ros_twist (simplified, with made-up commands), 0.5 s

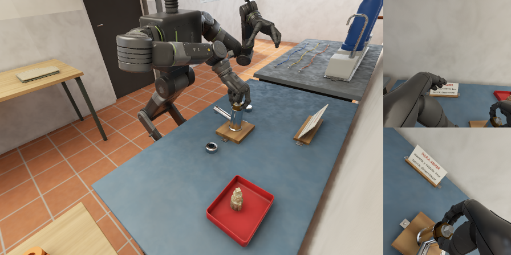R 454 -127 141, -1 0 -100, 100 6 -1, 26, tips 15 27 124, 23 68 125, 6 69 125, -10 42 57, -22 42 51. L 422 126 322, 21 -71 -67, -98 -18 -11, 96, tips 15 12 123, 21 -106 124, 4 -106 125, -13 -107 122, -28 -104 102. Base. Camera 762 -755 546, -54 59 -60, 77 64 -7

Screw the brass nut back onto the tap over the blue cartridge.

right_twist: {linear: {x: 0.000, y: -0.001, z: -0.003}, angular: {x: -0.03, y: -0.02, z: -2.01}}
right_gripper: {position: 0.012}
right_thumb: {thumb_x: 0.000, thumb_y: 0.000, thumb_z: 0.000}
right_index: {index_x: 0.000, index_y: 0.000, index_z: 0.000}
right_middle: {middle_x: 0.000, middle_y: 0.000, middle_z: 0.000}
right_ring: {ring_x: 0.000, ring_y: 0.000, ring_z: 0.000}
right_little: {little_x: 0.000, little_y: 0.000, little_z: 0.000}
left_twist: {linear: {x: 0.000, y: 0.000, z: 0.000}, angular: {x: 0.00, y: 0.00, z: 0.00}}
left_gripper: {position: 0.096}
left_thumb: {thumb_x: 0.000, thumb_y: 0.000, thumb_z: 0.000}
left_index: {index_x: 0.000, index_y: 0.000, index_z: 0.000}
left_middle: {middle_x: 0.000, middle_y: 0.000, middle_z: 0.000}
left_ring: {ring_x: 0.000, ring_y: 0.000, ring_z: 0.000}
left_little: {little_x: 0.000, little_y: 0.000, little_z: 0.000}
cmd_vel: {linear: {x: 0.000, y: 0.000}, angular: {z: 0.000}}
